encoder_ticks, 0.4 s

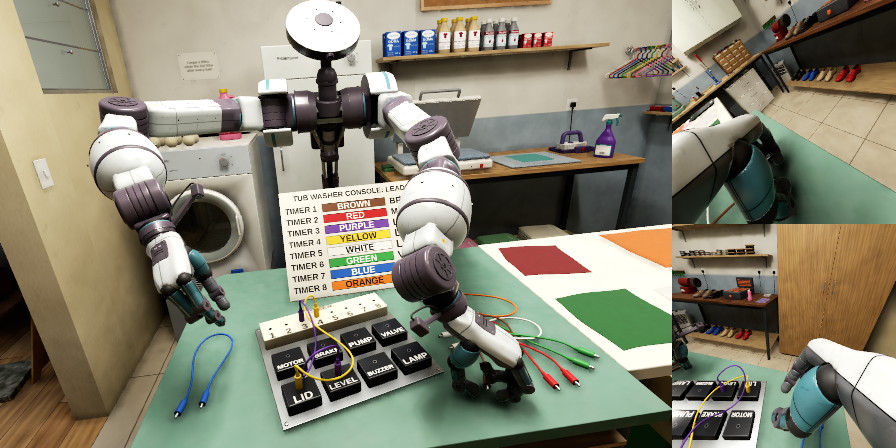R joints 117 56 -116 85 107 -26 31, 847 -299 169, 0 50 -86, 100 -1 -1, 14, tips 22 34 153, 23 82 154, 8 54 93. L joints 101 5 -118 34 72 -74 106, 971 163 5, 0 0 -100, -39 -92 0, 11, tips 24 -36 133, 26 -81 135, 9 -54 93. Torso joints 511. Base. Camera 1442 -127 536, -93 8 -35, 11 99 -7
3375,2682,733,3014,3266,1750,2395,14,22,34,153,23,82,154,8,54,93,3197,2104,705,2430,2865,1202,3258,11,24,-36,133,26,-81,135,9,-54,93,511,0,0,2048

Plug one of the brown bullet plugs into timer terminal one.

3374,2681,734,3013,3267,1750,2394,15,22,34,153,23,82,154,8,54,93,3184,2096,707,2409,2861,1209,3254,11,24,-36,133,26,-80,136,9,-54,93,511,0,0,2048
